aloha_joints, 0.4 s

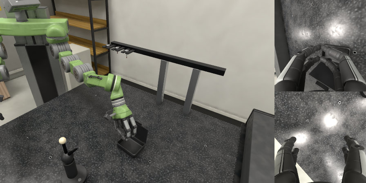R joints -16 55 51 13 128 148 120, 653 -4 158, 7 15 -99, 94 31 11, 126, tips 18 -74 147, 18 74 147, -18 74 147, -18 -74 147. L joints 30 75 4 31 31 -91 34, 763 563 120, 51 21 -84, -66 -54 -53, 0, tips 18 8 146, 18 -5 146, -18 -7 146, -18 6 146. Torso joints 419. Camera 1277 467 704, -82 20 -54, 21 98 4
[0.515, 1.312, 0.068, 0.533, 0.545, -1.590, 0.601, 0.00, 0.018, 0.008, 0.146, 0.018, -0.005, 0.146, -0.018, -0.007, 0.146, -0.018, 0.006, 0.146, -0.273, 0.958, 0.898, 0.227, 2.226, 2.584, 2.097, 1.00, 0.018, -0.074, 0.147, 0.018, 0.074, 0.147, -0.018, 0.074, 0.147, -0.018, -0.074, 0.147, 0.419]

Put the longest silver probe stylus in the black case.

[0.515, 1.312, 0.068, 0.533, 0.545, -1.590, 0.600, 0.67, 0.018, 0.064, 0.150, 0.018, -0.059, 0.152, -0.018, -0.054, 0.151, -0.018, 0.059, 0.151, -0.273, 0.958, 0.898, 0.227, 2.226, 2.584, 2.097, 1.00, 0.018, -0.074, 0.147, 0.018, 0.074, 0.147, -0.018, 0.074, 0.147, -0.018, -0.074, 0.147, 0.419]
